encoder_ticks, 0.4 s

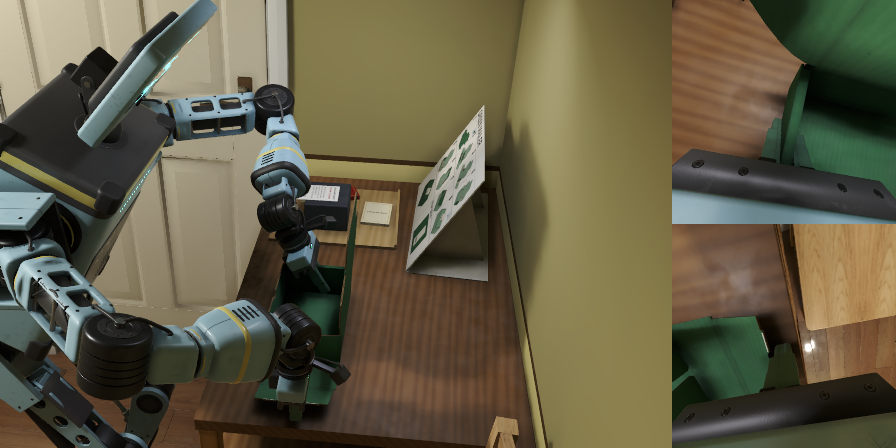R joints 123 48 -110 96 94 -69 45, 530 -269 19, 0 8 -100, 2 -100 -8, 0. L joints 122 31 -113 113 53 -70 96, 530 119 22, 48 1 -88, 3 -100 0, 9. Torso joints 381. Base. Camera 700 -1239 1041, -9 84 -53, 99 12 2
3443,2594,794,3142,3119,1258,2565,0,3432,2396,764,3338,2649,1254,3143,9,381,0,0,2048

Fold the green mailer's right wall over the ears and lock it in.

3399,2656,886,3142,3278,1330,2454,0,3423,2392,758,3332,2629,1254,3157,7,381,0,0,2048
